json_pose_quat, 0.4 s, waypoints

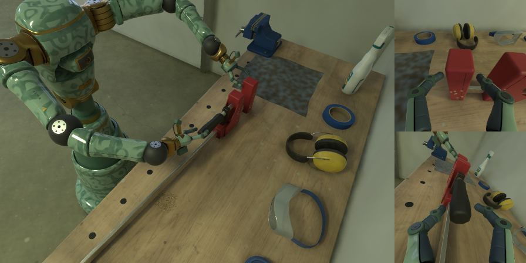R 569 38 994, 24 95 -22, 86 -10 50, 38, tips 0 -25 97, 0 24 97. L 579 311 1013, 90 -10 -43, -11 -99 -1, 44, tips 0 27 97, 0 -27 97. Camera 820 -404 1614, -32 54 -78, 83 55 4
{"right": {"position": [0.569, 0.038, 0.994], "rotation": [0.240, -0.467, -0.626, -0.577], "gripper": 0.038, "thumb": [0.000, -0.025, 0.097], "index": [0.000, 0.024, 0.097]}, "left": {"position": [0.579, 0.311, 1.013], "rotation": [0.025, 0.843, -0.052, 0.534], "gripper": 0.044, "thumb": [0.000, 0.027, 0.097], "index": [0.000, -0.027, 0.097]}}

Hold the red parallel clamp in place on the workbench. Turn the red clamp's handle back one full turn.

{"right": {"position": [0.577, 0.063, 0.986], "rotation": [0.239, -0.467, -0.626, -0.577], "gripper": 0.016, "thumb": [0.000, -0.021, 0.096], "index": [0.000, 0.019, 0.096]}, "left": {"position": [0.602, 0.308, 1.000], "rotation": [0.025, 0.843, -0.051, 0.535], "gripper": 0.034, "thumb": [0.000, 0.022, 0.096], "index": [0.000, -0.024, 0.096]}}
